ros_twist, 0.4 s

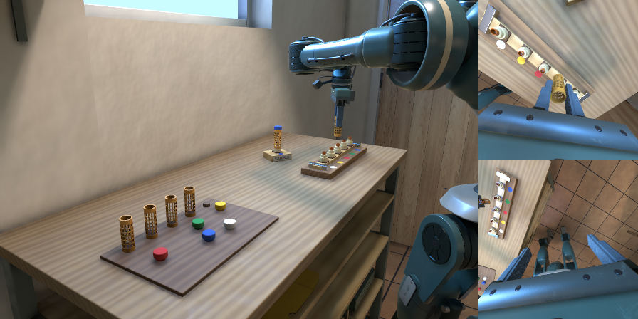R 399 -120 377, 0 0 -100, 0 -100 0, 110. L 553 181 135, 0 -1 -100, 98 -18 0, 25. Base. Camera -690 648 392, 95 -9 -29, -10 -100 0

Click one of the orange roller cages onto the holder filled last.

right_twist: {linear: {x: 0.000, y: 0.000, z: 0.000}, angular: {x: 0.00, y: 0.00, z: 0.00}}
right_gripper: {position: 0.110}
left_twist: {linear: {x: 0.117, y: -0.145, z: -0.005}, angular: {x: 0.00, y: 0.00, z: 0.00}}
left_gripper: {position: 0.022}
cmd_vel: {linear: {x: 0.000, y: 0.000}, angular: {z: 0.000}}
